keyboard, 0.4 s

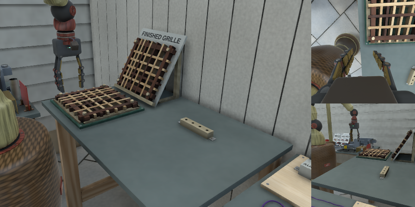R -325 336 977, 0 100 0, 78 0 62, 70. Base. Camera 1386, 1 39 92, 100 -2 0

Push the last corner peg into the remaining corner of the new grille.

esc
